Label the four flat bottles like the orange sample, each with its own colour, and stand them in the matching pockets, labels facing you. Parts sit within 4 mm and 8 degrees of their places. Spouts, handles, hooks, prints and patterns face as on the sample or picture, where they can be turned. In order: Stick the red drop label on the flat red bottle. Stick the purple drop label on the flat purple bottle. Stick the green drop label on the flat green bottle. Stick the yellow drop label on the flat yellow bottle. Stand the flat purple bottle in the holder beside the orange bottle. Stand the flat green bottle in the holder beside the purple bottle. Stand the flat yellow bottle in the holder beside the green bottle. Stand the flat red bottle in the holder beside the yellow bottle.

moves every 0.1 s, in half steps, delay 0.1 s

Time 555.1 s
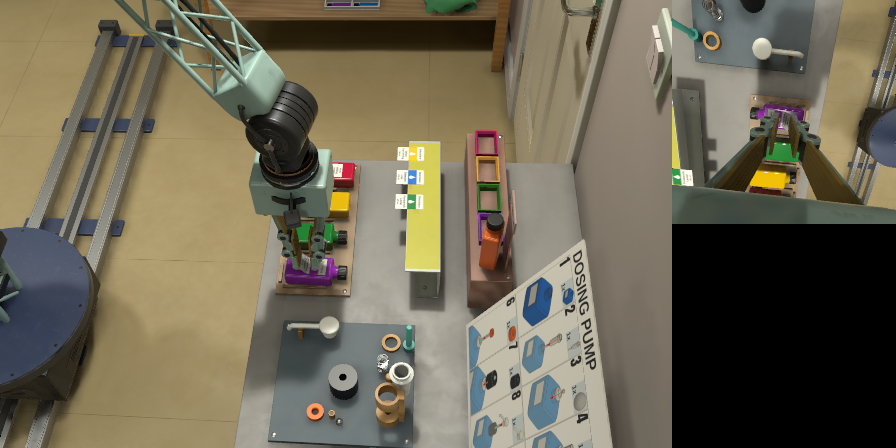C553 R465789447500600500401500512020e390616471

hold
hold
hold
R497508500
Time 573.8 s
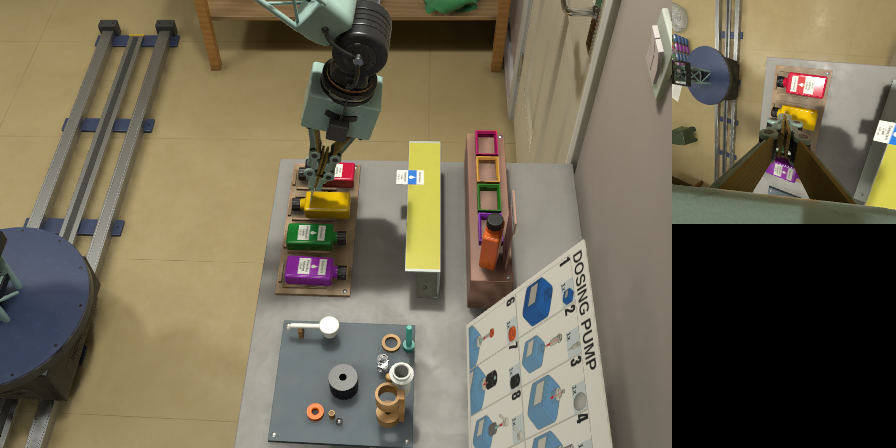C553 R470779484472596503596528492000e402626495

hold
R503510500500500497500
R506520501501500494500
R513522500498500486500
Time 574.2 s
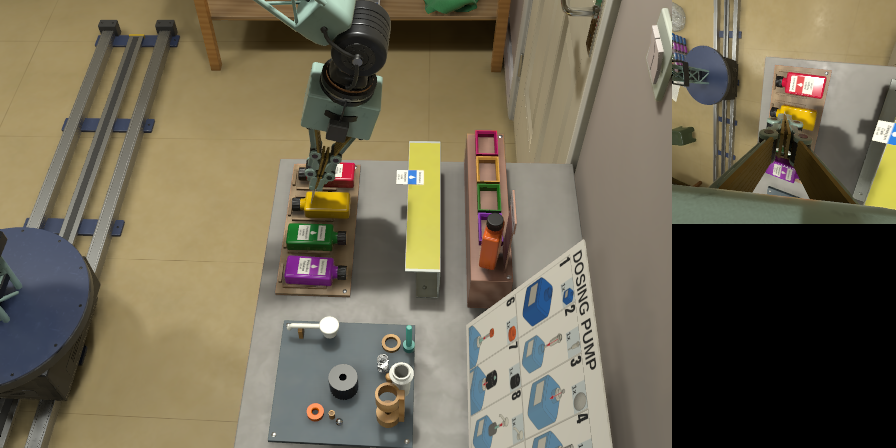C553 R471780484473596503596527492000e402626495

R522518498498500478500
R522518498497500471500
R517524499497500471500
R507526499498500473500
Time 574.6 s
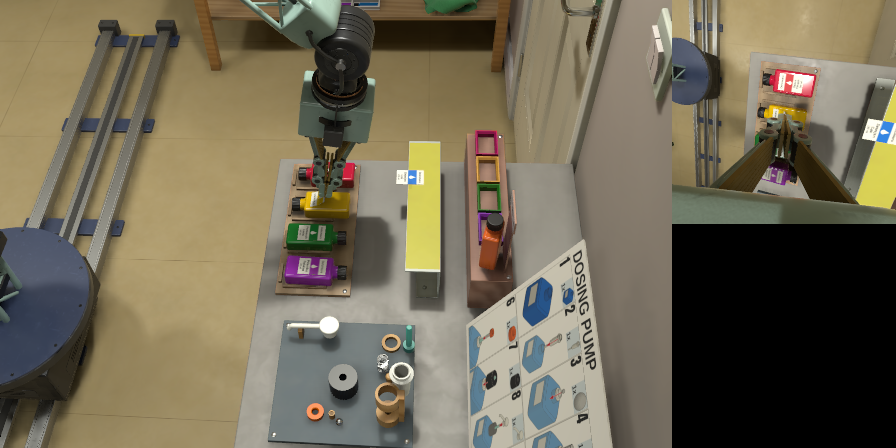C553 R475785483487599501599513492000e400623495

R503522500499500477500
R500516500500500487500
R502510499
R503510500
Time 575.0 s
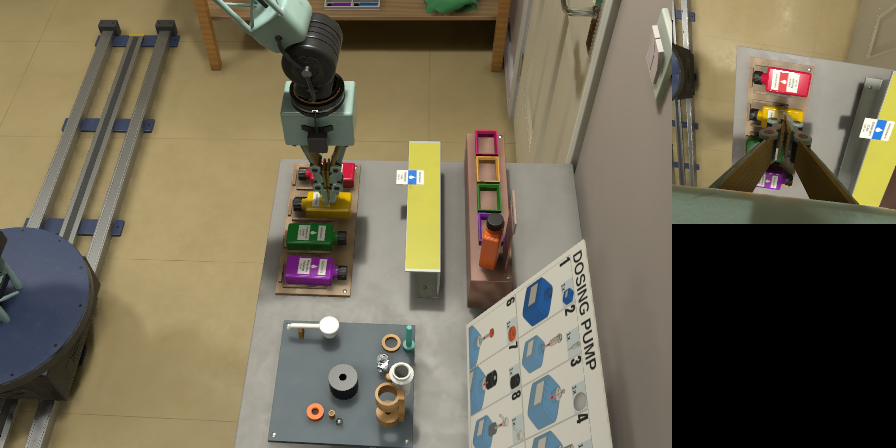C553 R475789483501600500600499492000e397617495

hold
hold
hold
R500504500500500500514
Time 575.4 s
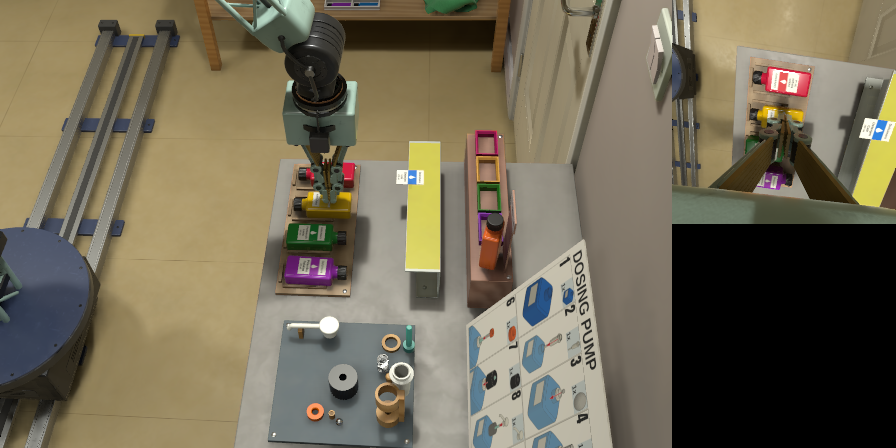C553 R476789483499600500600501492000e397617495

R500502500
R500500500
hold
hold
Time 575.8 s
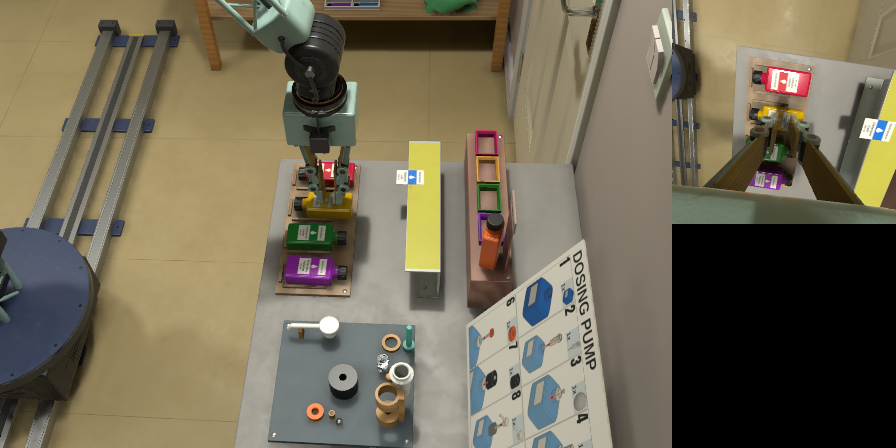C553 R476789483499600500600501492020e397617495

hold
hold
R504508499
R510516499
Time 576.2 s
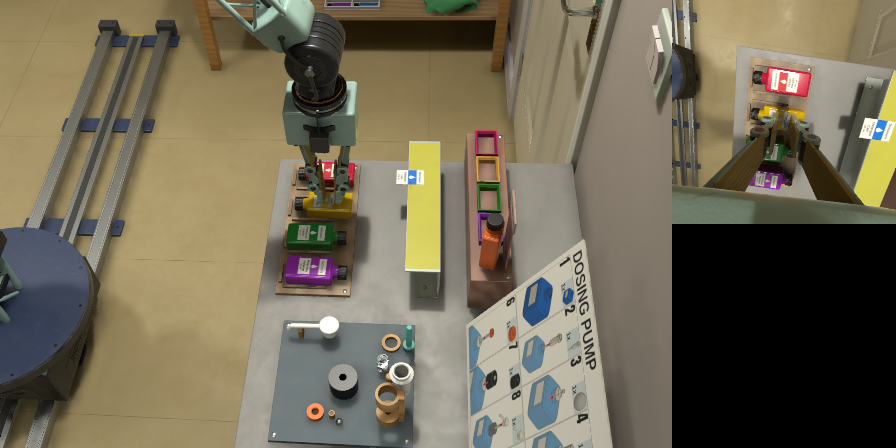C553 R476789483499600500600501492020e397617495

R510520499
R507516499
hold
R503510500500500497512
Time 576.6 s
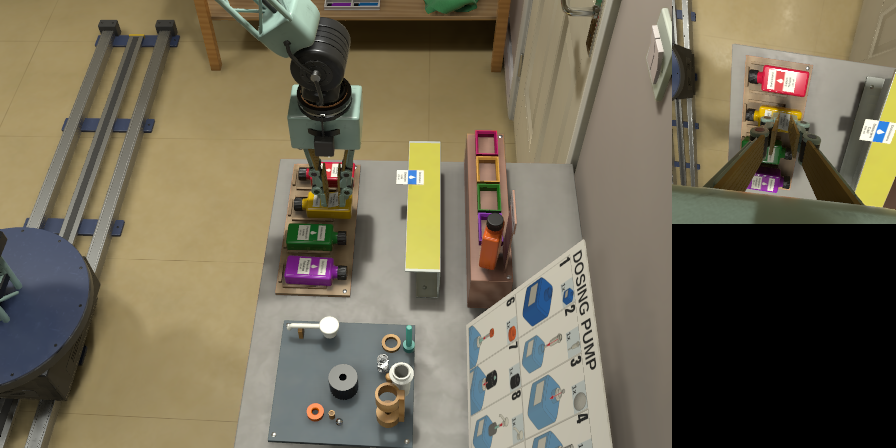C553 R477791483499600500600501492020e398620495

R500506500
R502504499
R500504500
hold
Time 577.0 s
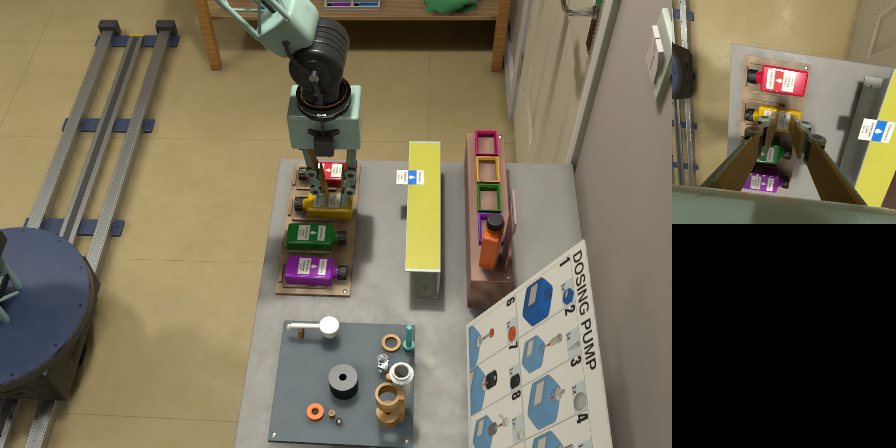C553 R477791483500600500600500492031e398620495

hold
R500496497
R498488494
R483488496
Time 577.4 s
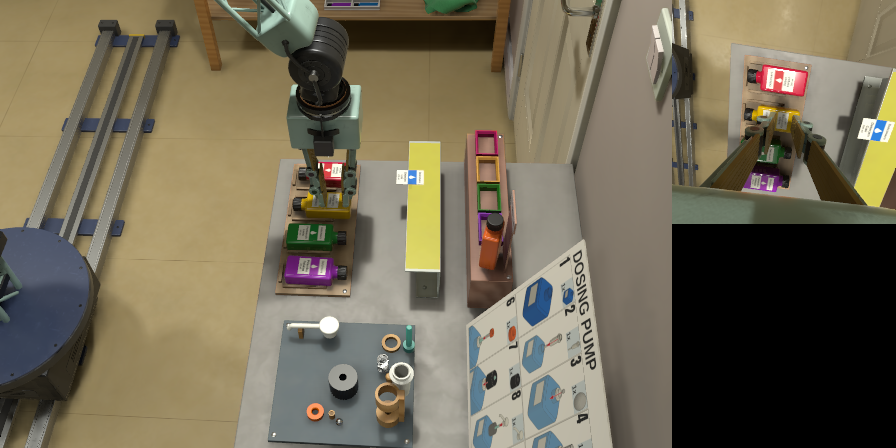C553 R477790483500600500600500492032e398619495

R472496500
R476510502
R492520499
R500518500
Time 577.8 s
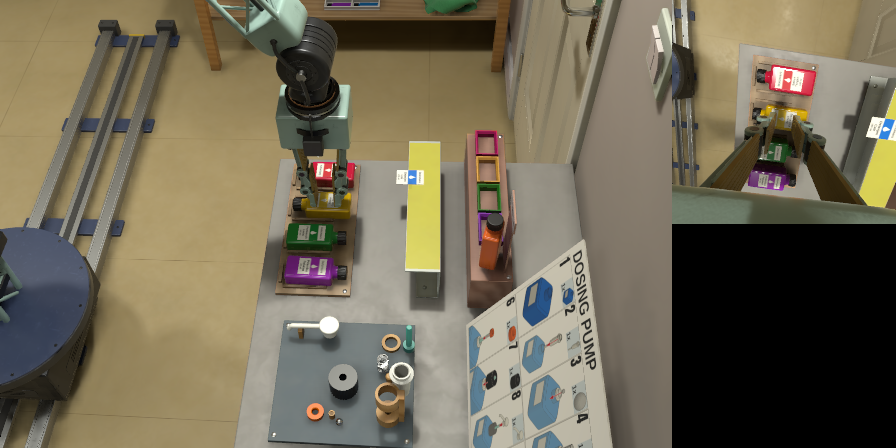C553 R473790483501600500600499492032e396616494

hold
hold
R502492496500506500500
R502474490500514500506
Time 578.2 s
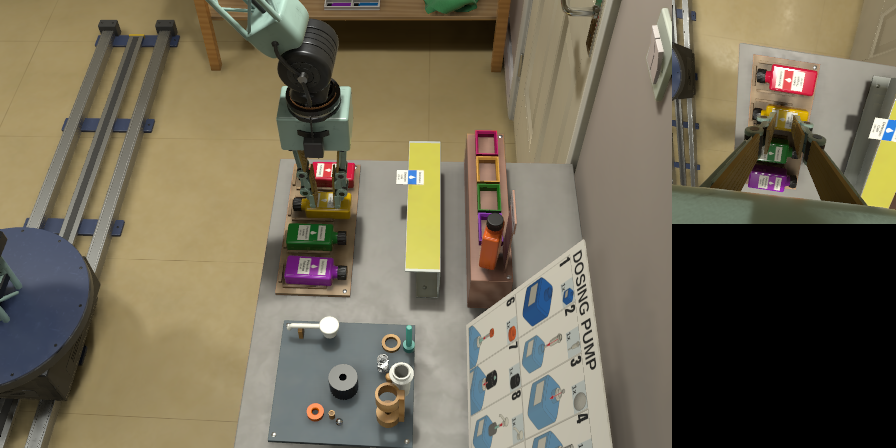C553 R473791483500600500600500491032e397617494

R506464476498530501500
R510468463498546504500
R513484447501562507500
R516490437499572508500
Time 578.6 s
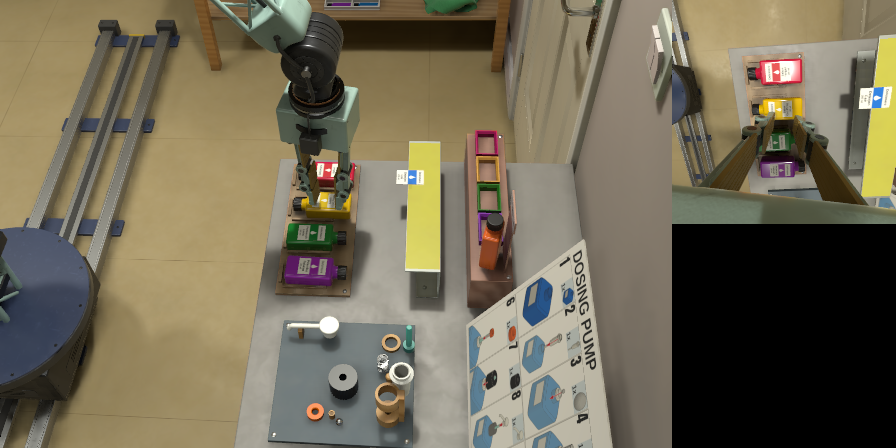C553 R475785477498600500594502467038e395615492

R517496433498576510500
R517500436495576509500
R515506433494576508500
R516508435494576508500
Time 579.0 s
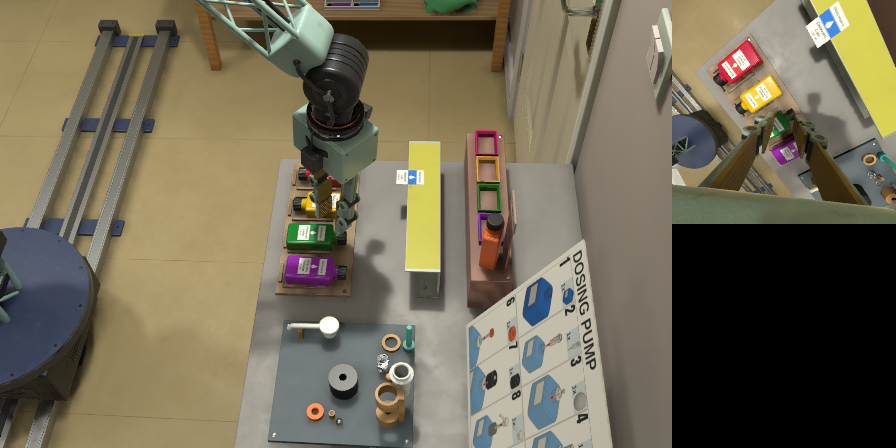C553 R478784464491600501563506423038e397622484

R516512435492574509500
R516514437491572511500
R513514444491564508500
R513512453491554505500
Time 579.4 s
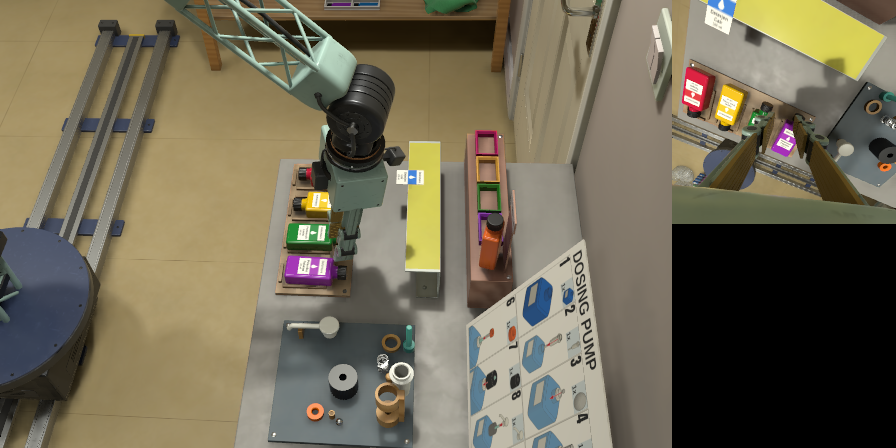C553 R481786451485599503514505401038e400633476

R507508468493538504500
R506506479494526502500
R503504487
R502502496497504500500
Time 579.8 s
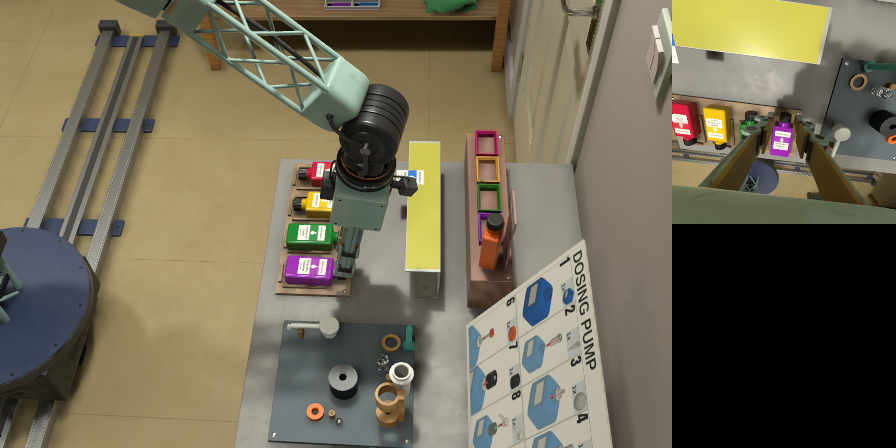C553 R483787444483598503488501401038e402640471

R500500500
hold
hold
R498514501
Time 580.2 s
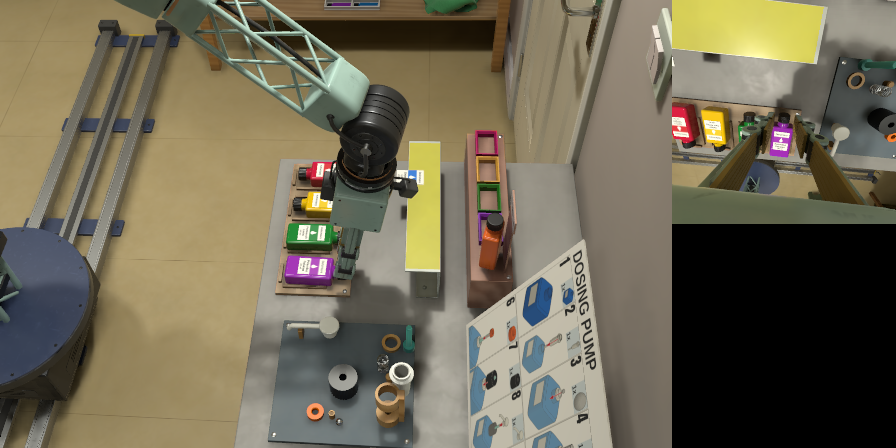C553 R483787444483598502488500401038e402641471

R497530500
R497536500
R497530500
R497522500
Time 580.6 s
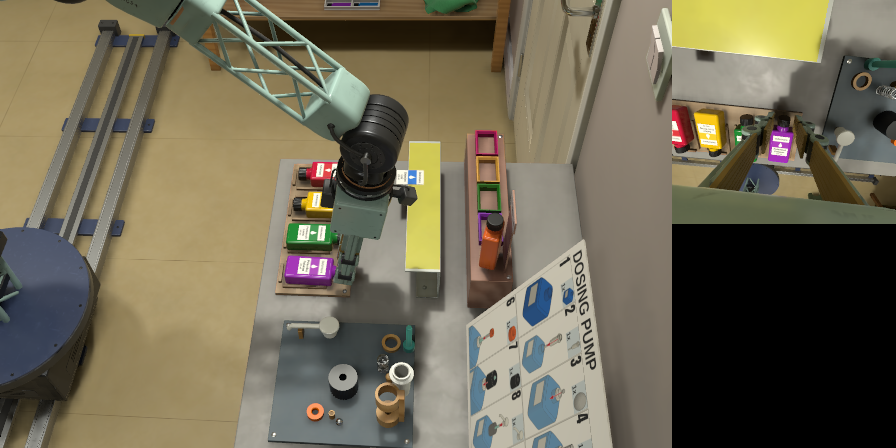C553 R482793444482598502488500401038e403643471

R497516500500500500483
R500508500
R500504500
hold
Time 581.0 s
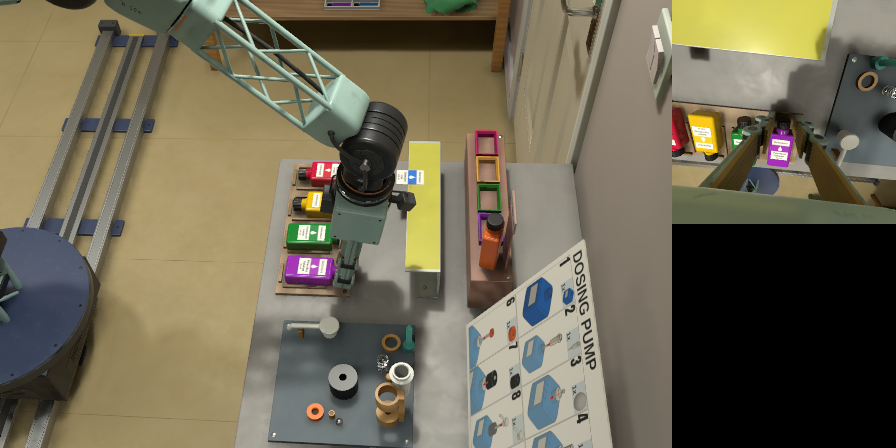C553 R482796444482598502488500401031e404646471

hold
R500502500
R500502500500500500495
hold
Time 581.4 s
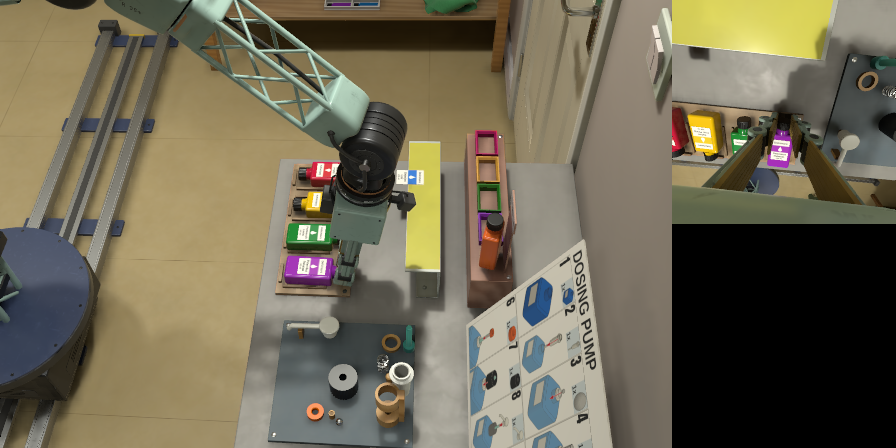C553 R482796444482598502488500401025e404646471

hold
R500478500499500496500
R501454502498500494500
R510420502494500487500
R522408505493498480500
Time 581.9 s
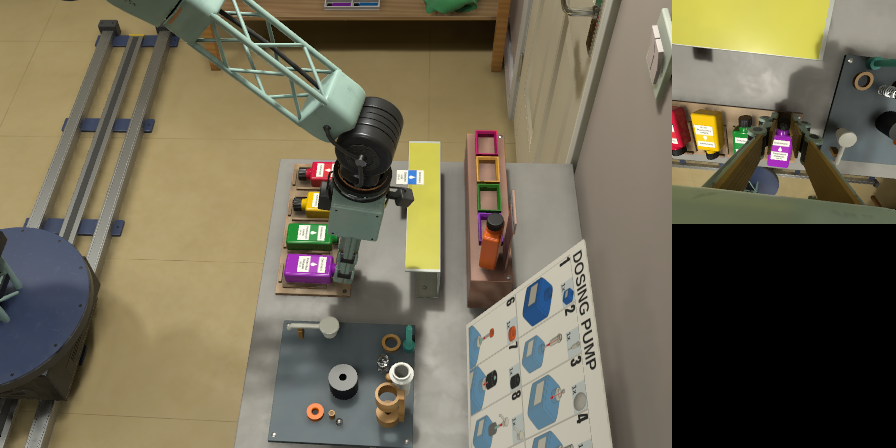C553 R482792444485599501488499401025e402641471

R540400511489498468500
R557400512485498458500
R565402516486496452500
R568402519486496449500
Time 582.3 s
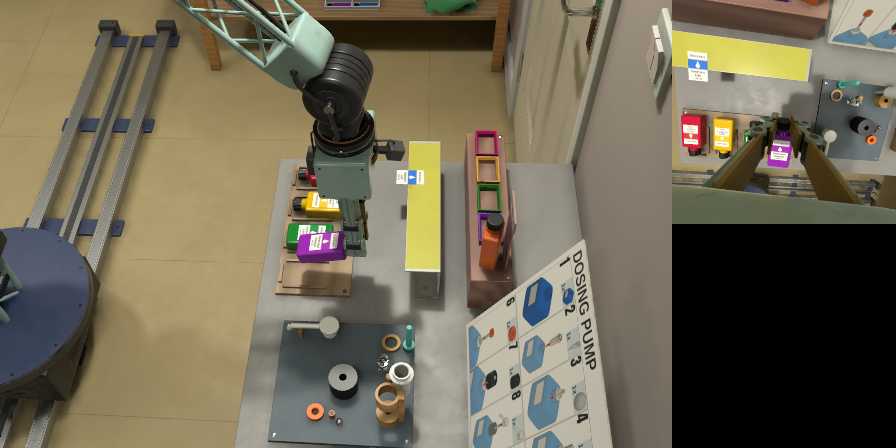C553 R490773446507600494488494401025e393617477

R569412518488496445500
R569422518489496444500
R570436515492496444500
R572448515495496444500
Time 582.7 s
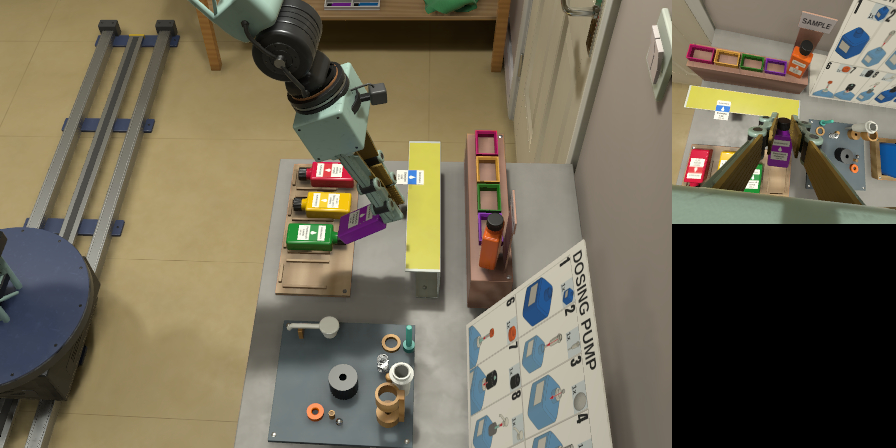C553 R504755449544589485488490401025e383599483

R574464514498494444500
R571478513498494444500
R571488513501494445500
R573496507502494443500
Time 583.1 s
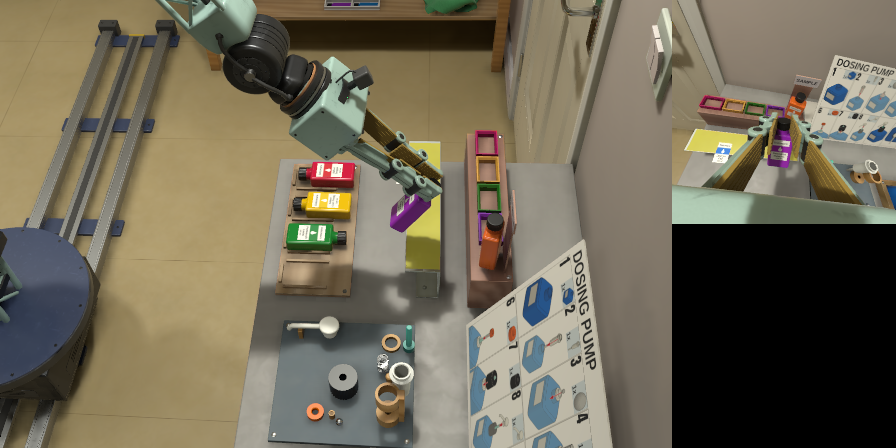C553 R519746452574565485488492401025e383599483

R577506501502492443500
R577516498502492443500
R566524495503492453500
R552526493502494465500
